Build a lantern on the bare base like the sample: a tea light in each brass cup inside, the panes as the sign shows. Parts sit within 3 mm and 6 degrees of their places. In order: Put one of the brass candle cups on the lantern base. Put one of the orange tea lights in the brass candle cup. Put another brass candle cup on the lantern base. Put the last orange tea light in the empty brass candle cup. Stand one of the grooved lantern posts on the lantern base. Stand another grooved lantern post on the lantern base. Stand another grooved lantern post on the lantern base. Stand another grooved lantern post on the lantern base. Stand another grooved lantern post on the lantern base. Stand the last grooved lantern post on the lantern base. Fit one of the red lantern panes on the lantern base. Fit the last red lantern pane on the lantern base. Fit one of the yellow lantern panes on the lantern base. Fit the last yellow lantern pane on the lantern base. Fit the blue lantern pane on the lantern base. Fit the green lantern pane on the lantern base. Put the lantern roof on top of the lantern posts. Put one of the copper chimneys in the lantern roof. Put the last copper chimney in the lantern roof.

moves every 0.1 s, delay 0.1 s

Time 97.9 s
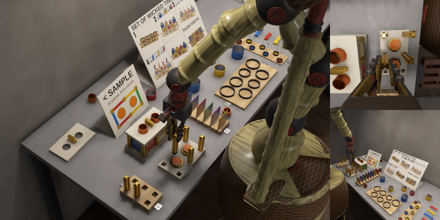C547 R523817514500600500581500441015e583665498

R501503501
R501503500
R502503500
R502504500
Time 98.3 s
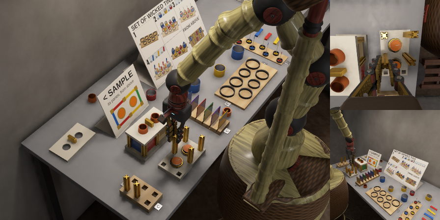C547 R523820514500600500581500441015e581665498

R502504500
R501504500
R501503500
R501502500
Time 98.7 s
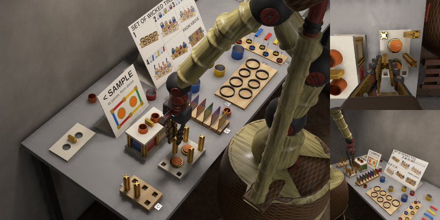C547 R523822514500600500581500441015e579666499

R501502500
hold
R502500500
hold
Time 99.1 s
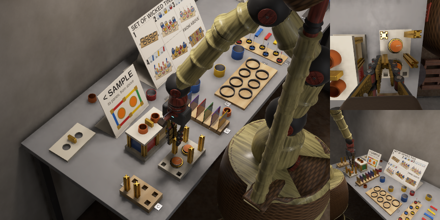C547 R523823514500600500581500441015e578667499

hold
R501498500
hold
hold
hold
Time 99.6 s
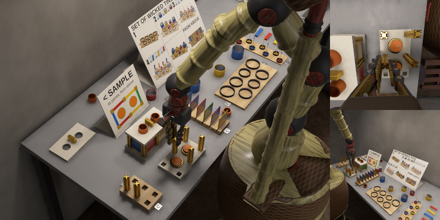C547 R523823514500600500581500441015e578667499

R502499500500500500513
hold
hold
hold
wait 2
